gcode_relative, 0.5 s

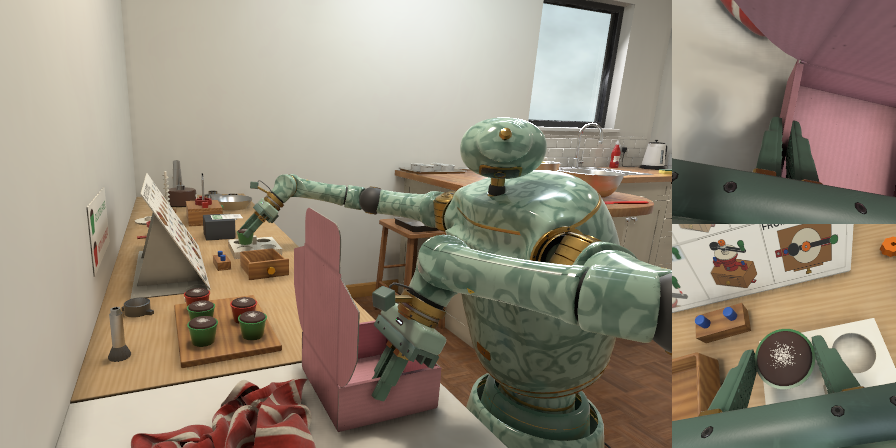R 719 -580 82, 69 10 -72, 16 -99 1, 57. L 538 304 58, 46 7 -89, 15 -99 0, 6. Base. Camera 736 855 448, -22 -95 -23, -98 21 3

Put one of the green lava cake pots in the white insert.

T1 G91 G1 X2.1 Y0.6 Z-34.8 A0.0 B0.0 C0.0 S54.7
T2 G91 G1 X0.0 Y0.0 Z0.0 A0.0 B0.0 C0.0 S6.5
